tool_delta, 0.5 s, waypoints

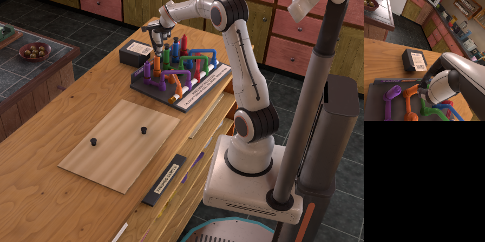R -62 1081 1731, 4 100 5, -37 -3 93, 4, tips 22 48 176, 22 83 177, 10 64 89, -14 61 79, -31 59 72. Base. Camera 1234, 3 65 76, 100 -5 0

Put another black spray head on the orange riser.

R500500500499500500502t500499500i500502500m500499500r500500500l501500501 B500500500
